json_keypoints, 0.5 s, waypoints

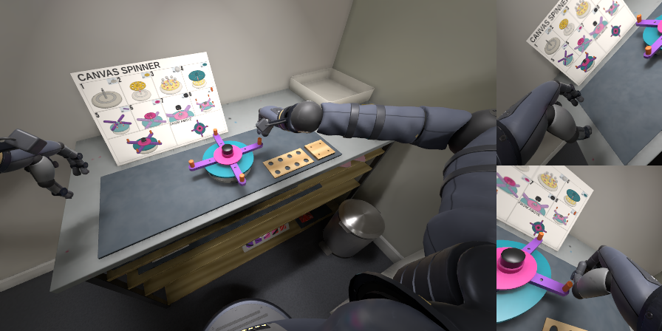R 598 -231 969, 32 11 -94, 94 6 33, 0, tips 32 57 85, 17 53 126, 6 45 83, -11 41 81, -28 41 79. L 489 261 1035, 0 0 -100, -99 12 0, 49, tips 15 -15 125, 24 -79 125, 7 -79 126, -10 -41 66, -21 -39 59. Base. Camera 125 -25 1361, 64 -22 -74, -32 -95 0
{"right": {"points": [559.5, -244.7, 1082.2, 588.5, -231.7, 966.0, 607.3, -230.4, 972.6], "thumb": [32.4, 56.9, 85.1], "index": [17.1, 53.1, 126.1], "middle": [5.8, 45.1, 82.7], "ring": [-10.6, 41.3, 81.2], "little": [-27.8, 41.2, 78.8]}, "left": {"points": [488.8, 261.1, 1154.8, 454.5, 264.9, 1034.7, 523.2, 256.3, 1034.8], "thumb": [15.0, -14.7, 124.6], "index": [24.2, -79.0, 125.4], "middle": [6.5, -78.8, 125.6], "ring": [-9.6, -40.6, 66.0], "little": [-21.1, -39.0, 59.3]}, "base": [0.0, 0.0, 0.000]}

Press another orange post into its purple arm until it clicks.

{"right": {"points": [556.7, -244.8, 1074.8, 585.7, -231.8, 958.6, 604.6, -230.5, 965.2], "thumb": [22.0, 44.4, 80.6], "index": [16.9, 48.3, 125.0], "middle": [6.3, 43.8, 74.6], "ring": [-10.2, 40.2, 66.5], "little": [-21.8, 39.1, 59.4]}, "left": {"points": [488.9, 261.0, 1155.0, 454.5, 264.8, 1035.0, 523.4, 256.2, 1035.0], "thumb": [15.2, -15.0, 124.7], "index": [24.2, -78.4, 125.5], "ring": [-9.7, -40.6, 65.6], "little": [-21.5, -39.6, 58.5]}, "base": [-0.5, 0.0, 0.000]}
